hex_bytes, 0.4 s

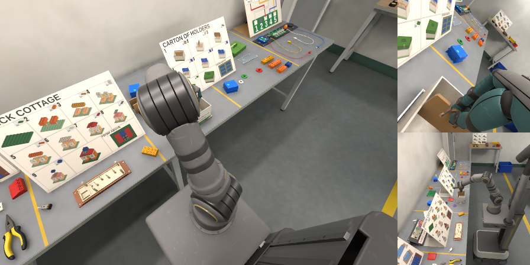R -24 546 552, 5 100 7, 81 -8 59, 0, tips 13 32 105, 17 44 106, 3 46 105. Base. Head -40 55. Camera 1467, 0 82 58, 100 0 0

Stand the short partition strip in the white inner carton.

8047F88448168137ECFFF800800800800800800800800800800800800800800
